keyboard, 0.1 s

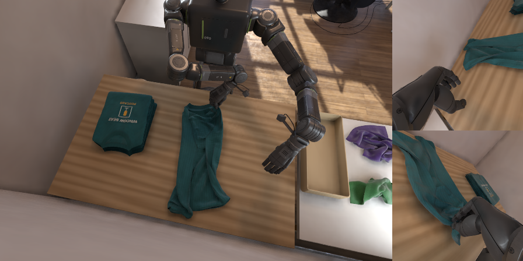R 104 978 579, -6 100 -3, -87 -7 -48, 0, tips 15 39 124, 21 51 126, 2 48 124, -13 47 122, -28 49 110. L 309 849 229, 0 100 1, 73 0 68, 40, tips 15 -19 125, 21 -74 125, 4 -74 125, -13 -75 121, -28 -76 110. Base. Camera 1070, -1 92 40, 100 1 0

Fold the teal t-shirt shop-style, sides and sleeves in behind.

R> a1 r2 s1
